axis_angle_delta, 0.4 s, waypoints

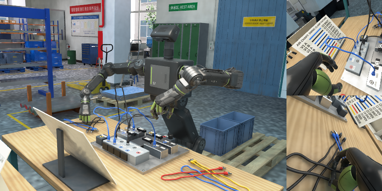R 391 -380 1, -1 0 -100, 56 83 0, 0, tips 18 35 107, 22 52 109, 6 43 69, -10 40 61, -21 40 56. L 484 376 268, -14 -18 -97, -77 64 0, 37, tips 15 -21 124, 23 -73 125, 6 -73 125, -10 -41 65, -21 -39 59. Base. Camera 1316 1103 612, -68 -70 -23, -72 69 3

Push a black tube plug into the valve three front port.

right position: 0.0 -0.1 0.4; thumb: 0.0 0.8 -0.4; index: -0.1 -0.8 -0.5; middle: 0.0 0.0 -0.4; ring: 0.0 0.0 -0.3; little: 0.0 0.1 -0.3
left position: 0.0 0.0 0.0; gripper: 3.7; thumb: 0.0 -0.1 0.0; middle: 0.0 0.0 0.0; ring: 0.0 0.0 -0.1; little: 0.0 0.0 -0.1
base: 0.0 0.0 0.0
